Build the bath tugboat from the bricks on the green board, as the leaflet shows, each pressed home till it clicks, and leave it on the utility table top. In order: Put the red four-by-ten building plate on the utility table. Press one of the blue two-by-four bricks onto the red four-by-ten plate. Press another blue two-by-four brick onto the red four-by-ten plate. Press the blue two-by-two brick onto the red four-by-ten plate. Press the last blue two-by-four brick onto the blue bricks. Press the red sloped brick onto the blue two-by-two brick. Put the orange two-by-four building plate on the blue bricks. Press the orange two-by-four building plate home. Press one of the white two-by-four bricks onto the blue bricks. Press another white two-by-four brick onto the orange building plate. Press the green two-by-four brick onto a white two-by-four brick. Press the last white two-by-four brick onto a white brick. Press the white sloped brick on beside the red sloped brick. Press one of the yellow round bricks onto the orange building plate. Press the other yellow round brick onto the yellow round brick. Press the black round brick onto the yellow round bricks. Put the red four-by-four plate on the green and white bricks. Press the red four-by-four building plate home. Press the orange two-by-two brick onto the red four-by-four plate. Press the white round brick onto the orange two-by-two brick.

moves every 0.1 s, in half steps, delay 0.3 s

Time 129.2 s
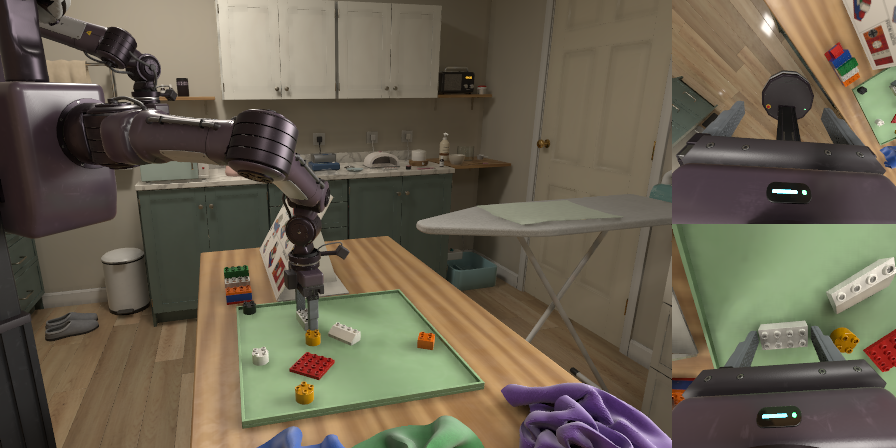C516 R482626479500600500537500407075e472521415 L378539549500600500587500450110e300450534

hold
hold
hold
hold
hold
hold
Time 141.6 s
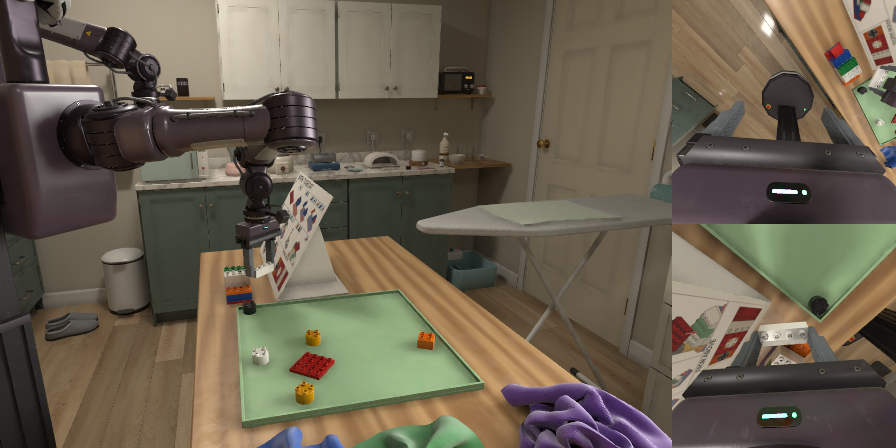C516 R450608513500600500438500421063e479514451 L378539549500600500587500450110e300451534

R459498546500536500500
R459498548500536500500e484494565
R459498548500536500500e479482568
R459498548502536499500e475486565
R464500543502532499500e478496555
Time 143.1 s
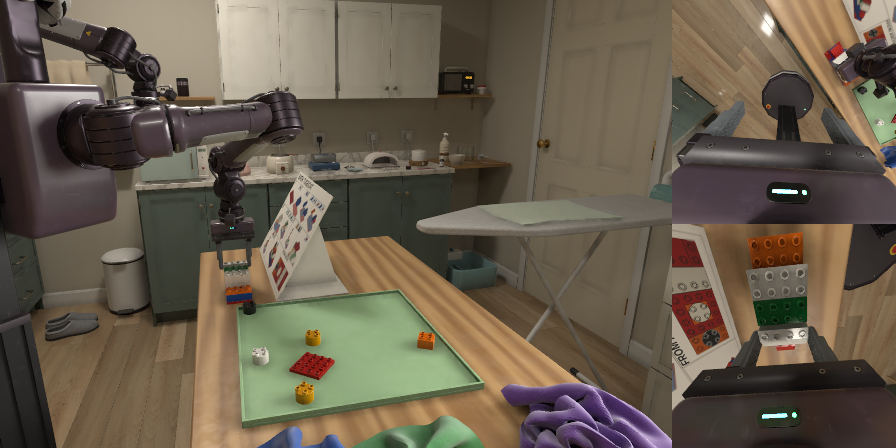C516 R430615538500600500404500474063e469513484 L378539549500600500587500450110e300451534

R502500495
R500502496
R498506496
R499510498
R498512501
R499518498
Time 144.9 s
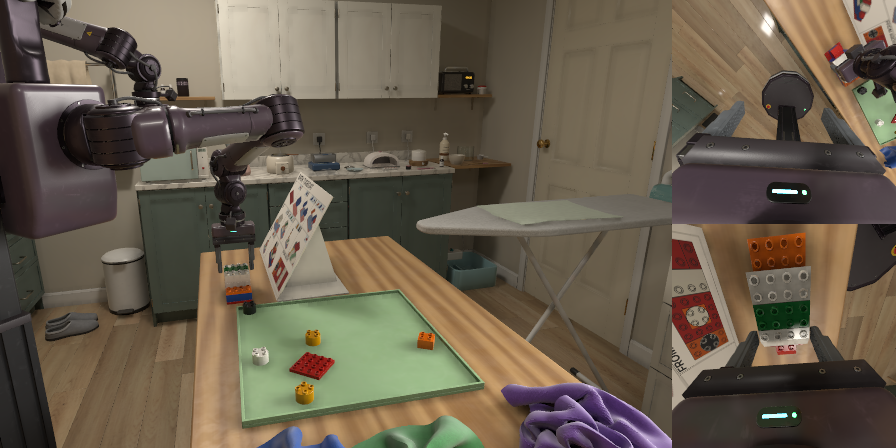C516 R430617537500600500404500474073e469514484 L378539549500600500587500450110e300451534

R514462470500486500500
R523482440500472500500e524480444
R530494427500466500500
R531496424500464500500
R532500426500464500500
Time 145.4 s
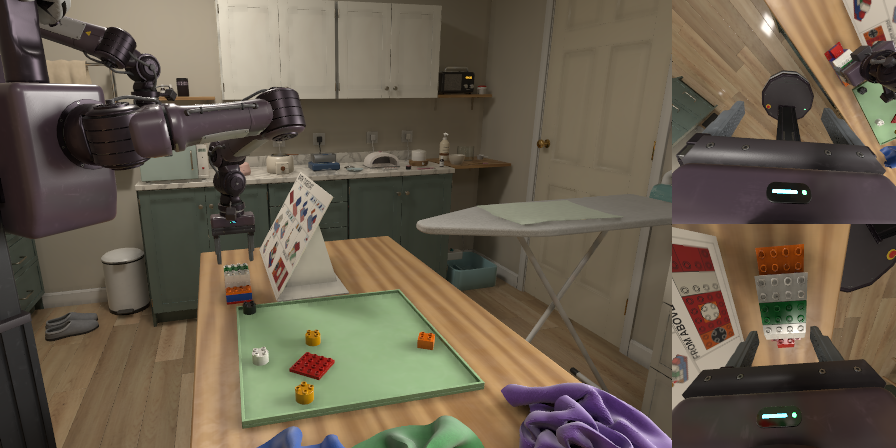C516 R432610533500600500406500466073e473510476 L378539549500600500587500450110e300451534

R532500426499464498500
R532498426499464498500
R531500424498464501500
R530500427498464501500e502506412
R530500427499464498500
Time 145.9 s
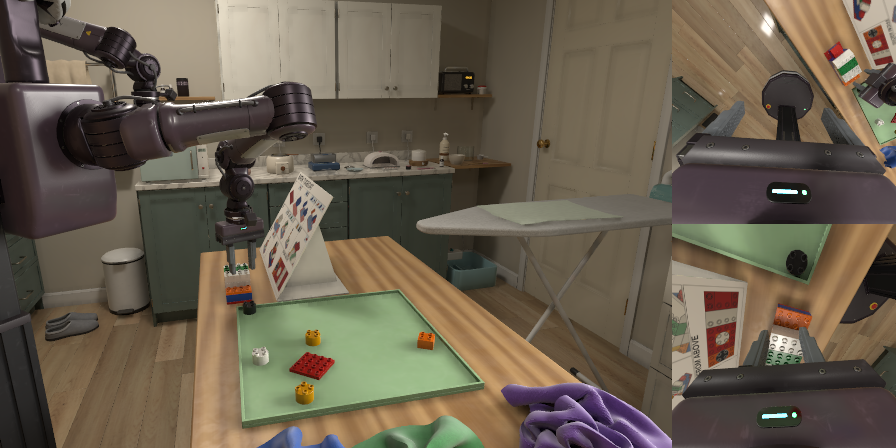C516 R441609512500600501423501436042e478510453 L378539549500600500587500450110e300451534

R530502427499464498500
R529504425500464500500
R528504427500464500500
R529506425499464498500
R529506425499462498500e452532407
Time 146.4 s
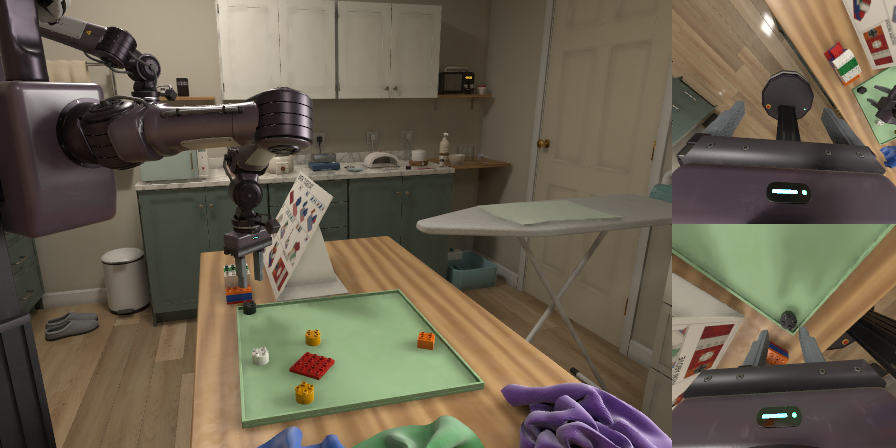C516 R450610492500600500449500414042e476516425 L378539549500600500587500450110e300450534

R530506427500462500500e448514413
R532506426500464500500e445498426
R531504424499464498500e443488433
R530502427499464498500e448476444
R530504427499464498500e451466456
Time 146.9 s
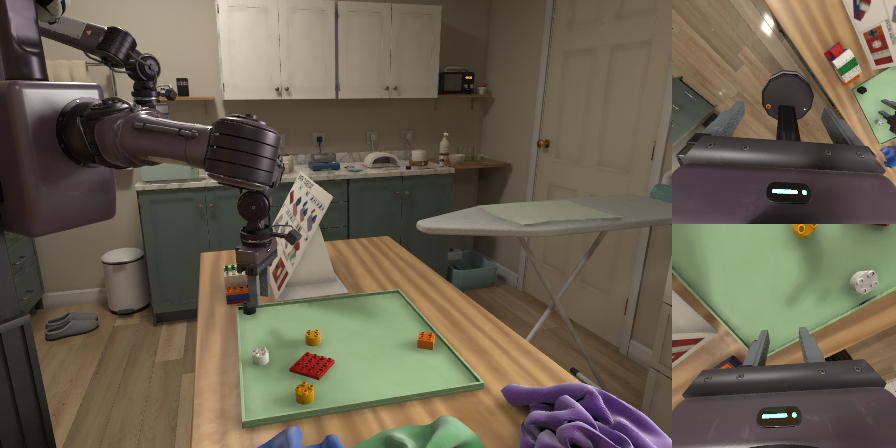C516 R459612471499600500482500402042e461522399 L378539548500600500587500450110e300451534

R530506427500464500500e451464460
R532504426500464500500
R532504428499462498500
R530506427499462498500
R530506427500464500500
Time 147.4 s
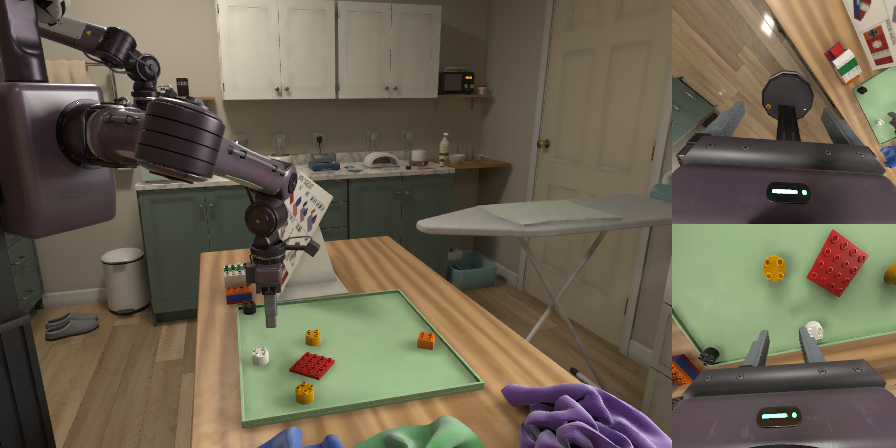C516 R468613451499600500516500401042e446514386 L378539549500600500587500450110e300451534

R530504427500464500500e464484481
R530504427500464500500e470488486
R530504427500464500500e476486490
R530506427500464500500
R528508432501466497500
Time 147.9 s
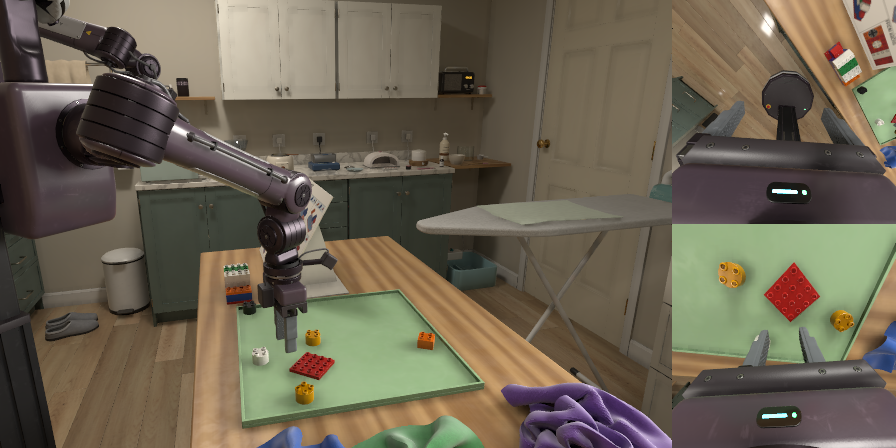C516 R477615431500600500549500413042e436509380 L378539549500600500587500450110e300451534

R520516446499470498500
R511520465500478500500
R506512482500488500500
hold
hold
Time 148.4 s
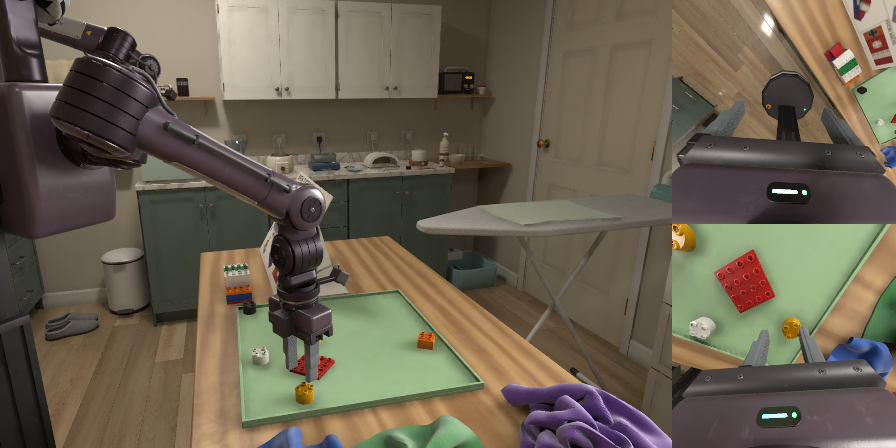C516 R485618413500600500573500432042e434506380 L378539548500600500587500450110e300451534

hold
hold
hold
R498514501
R498528501e512518502
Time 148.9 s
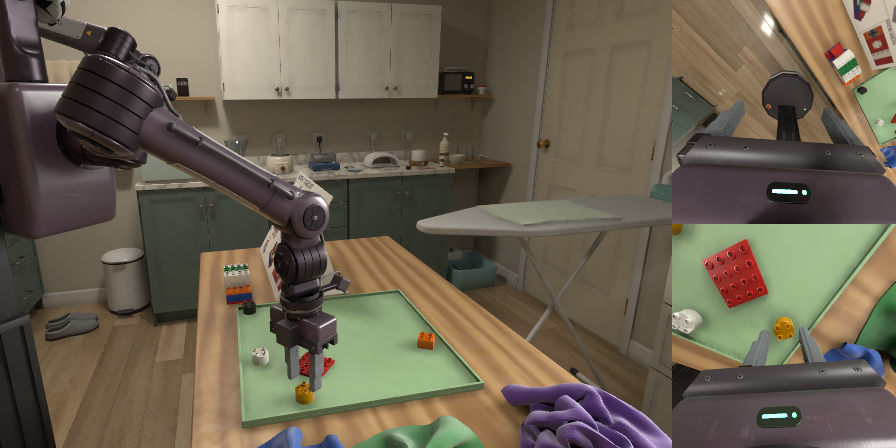C516 R485619412500600500575500434042e435506380 L378539549500600500587500450110e300451534

R497528499e509516501
R497518499
R497508499
hold
hold
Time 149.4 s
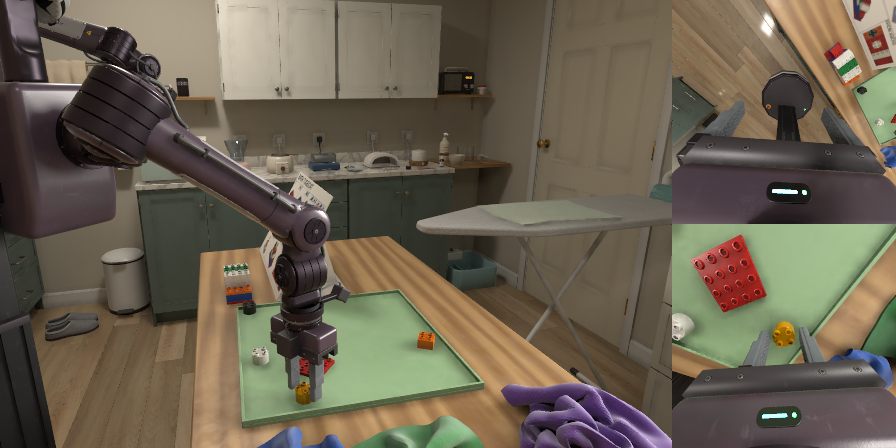C516 R485625412500600500575500434042e437508381 L378539549500600500587500450110e300451534

R498498501500500500480
hold
R497498499
hold
hold
hold
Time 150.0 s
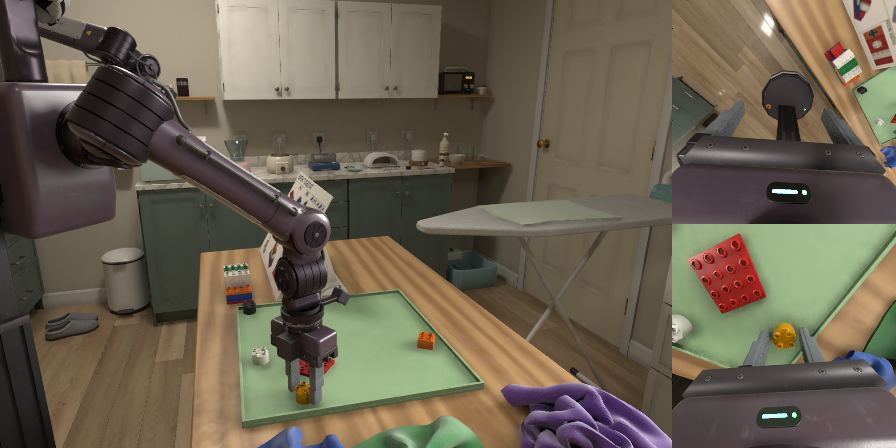C516 R485625412500600500575500434031e437508381 L378539549500600500587500450110e300451534

R497492499
R497468499
R495446504
R484446529500492500500
R470460556500484500500e496494500
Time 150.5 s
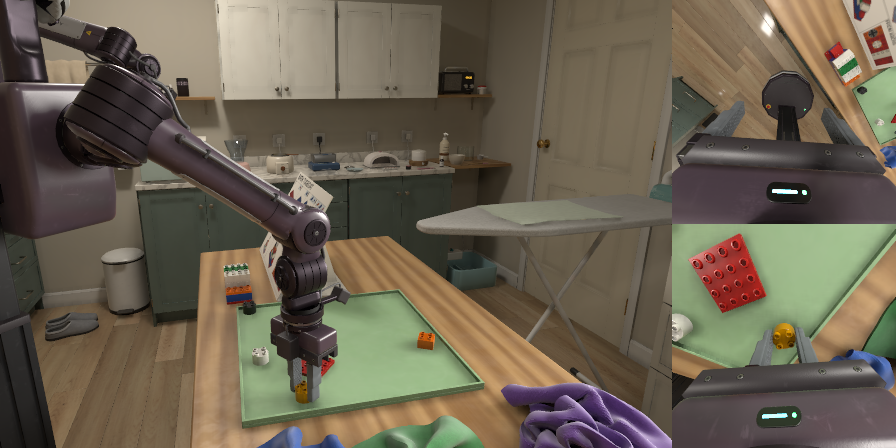C516 R485623412500600500575500434031e436507380 L378539549500600500587500450110e300451534

R461476577500480500500e507504501
R457486588500478500500e523508508
R456490590500476500500e534510514
R454492591500476500500e543514519
R454490591500478500500e553518528
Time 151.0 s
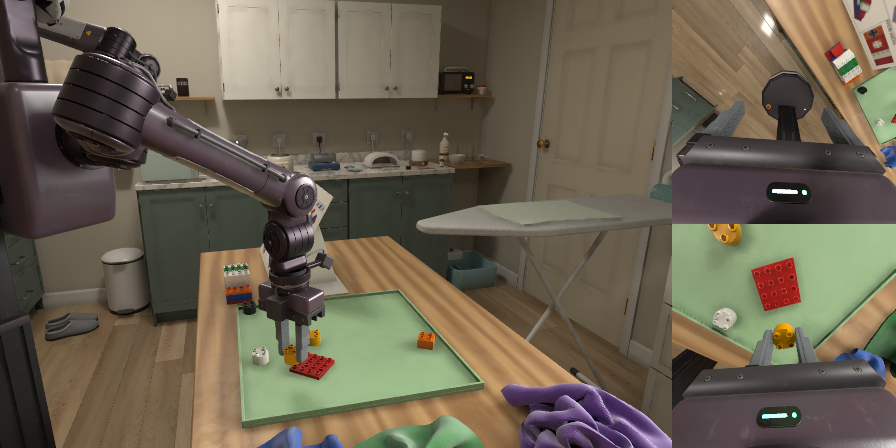C516 R477613428500600500584500445031e436505381 L378539549500600500587500450110e301450534

R453490589500478500500e557522532
R453490589501478502500
R454490591501478502500
R454490591502478499500
R454490591502476499500
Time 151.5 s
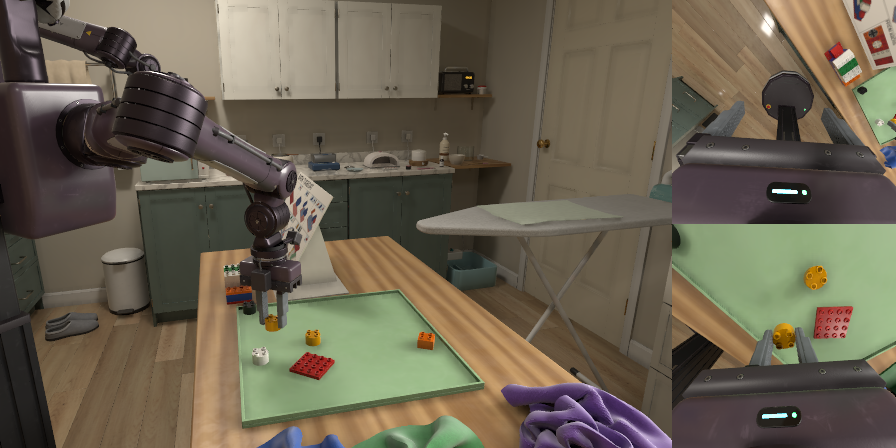C516 R465611453500600500594500465031e450511389 L378539549500600500587500450110e300451534

R453490589500476500500
R453490589500478500500
R454490591500478500500
R454490591500478500500
R454492591500478500500e539524623
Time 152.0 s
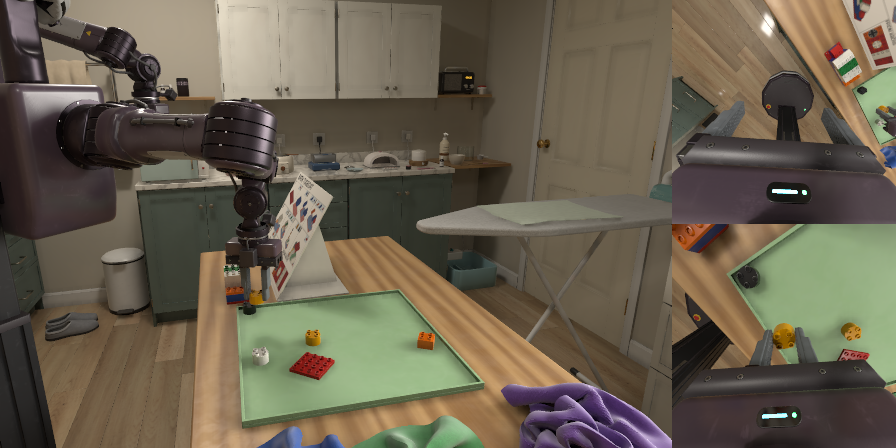C516 R453608478500600500599500486031e469519410 L378539549500600500587500450110e300451534

R455494589500478500500e527508625
R457494583502478499500e515498617
R460498575502480499500e505494604
R468502557500486500500e500488582
R478508540500490500500e498486557
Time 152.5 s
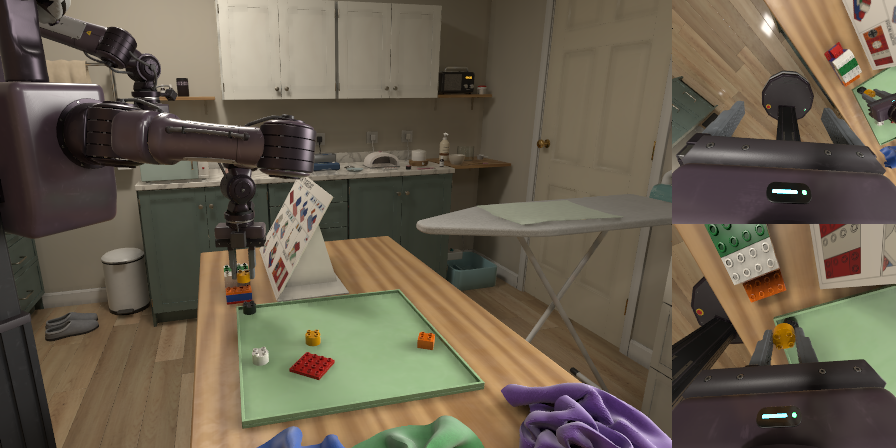C516 R442607503500600500600500508031e479524443 L378539549500600500587500450110e300451534

R489520520e499486533
R495532504e500492515
R499534498e498504510
R499528498
R497520499
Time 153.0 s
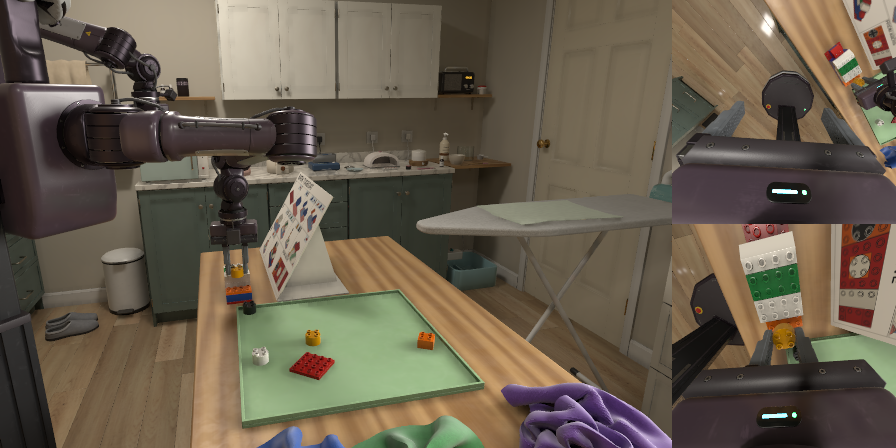C516 R437612513500600500599500516031e478521457 L378539549500600500587500450110e300451534

R497514499
R497506499
hold
hold
hold
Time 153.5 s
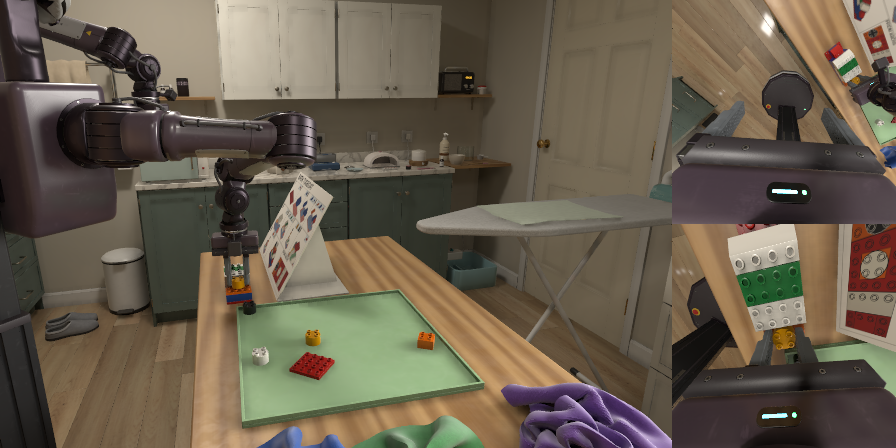C516 R437617513500600500599500516031e478523458 L378539549500600500587500450110e300450534

R497500503
R496500506
R496502506
R498506501
R497510499
R497510499
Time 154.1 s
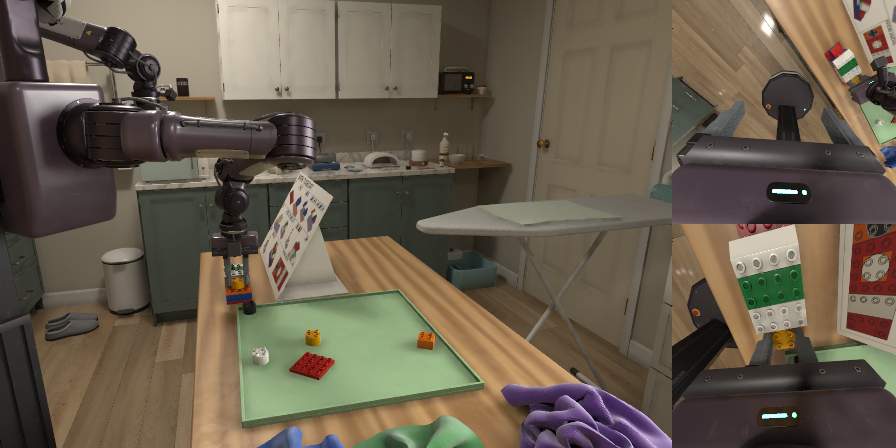C516 R437617514500600500599500516031e478523459 L378539549500600500587500450110e300450534

R497512499
R497514499
hold
hold
R497506499500500500510
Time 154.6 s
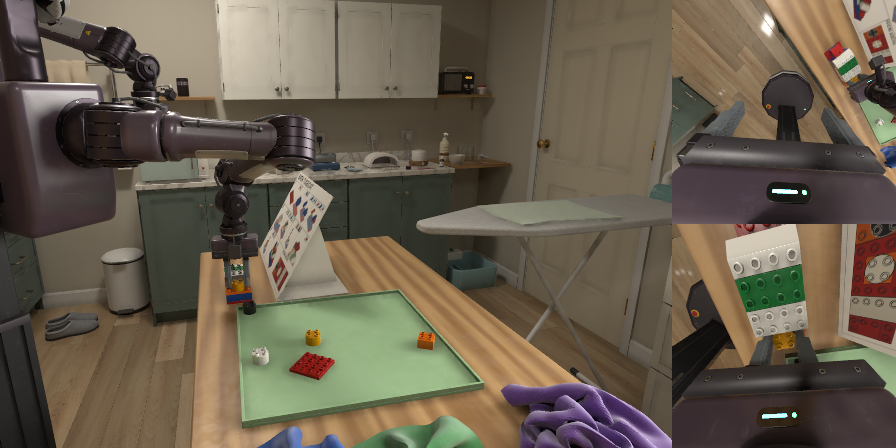C516 R437619514500600500599500516031e478524460 L378539548500600500587500450110e300450534

R497500499
hold
R497498499
hold
R499496498
R499484498
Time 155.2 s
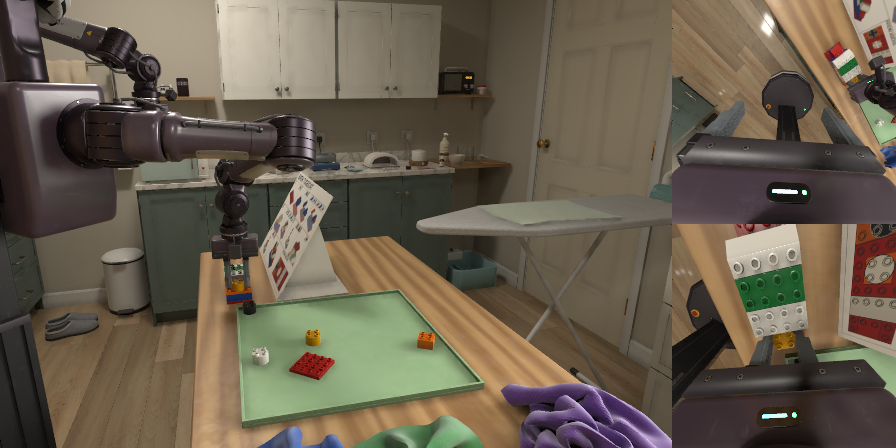C516 R437619514500600500599500516041e478524460 L378539549500600500587500450110e300450534

R497470499
R497460499e501472502
R502458495e500460496 Le505502502
R521468472e503464466
R543484447e506474428
